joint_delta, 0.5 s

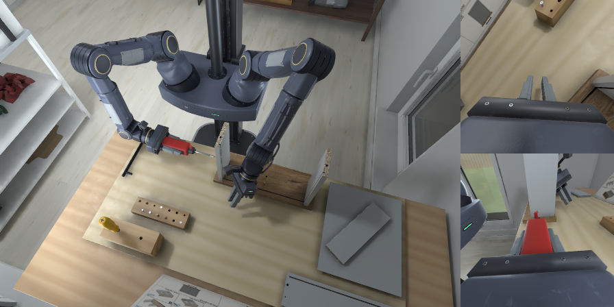R joints 0 61 -17 113 80 76 4, 385 -15 74, -1 98 -17, 100 1 2, 42. L joints 29 37 16 110 -33 3 -51, 536 251 64, 53 -25 -81, -76 -57 -32, 18. Torso joints 559. Base. Camera 861 361 988, -48 -17 -86, -31 95 -2

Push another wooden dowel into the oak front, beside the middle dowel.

R501500500500499501500490 L428603596300535680513500 B500500500
